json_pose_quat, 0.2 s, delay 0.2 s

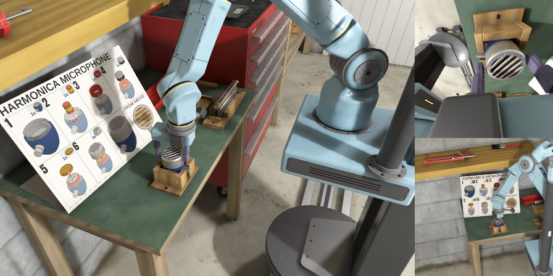R 418 314 90, -1 -1 -100, 99 12 -1, 67. Base. Camera 90 904 667, 32 -72 -61, -92 -40 -1
{"arm": {"position": [0.418, 0.314, 0.090], "rotation": [0.001, -0.663, -0.749, 0.005], "gripper": 0.067}, "base": [0.000, 0.000, 0.000]}

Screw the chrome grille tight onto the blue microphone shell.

{"arm": {"position": [0.432, 0.291, 0.089], "rotation": [0.002, -0.286, -0.958, 0.001]}}
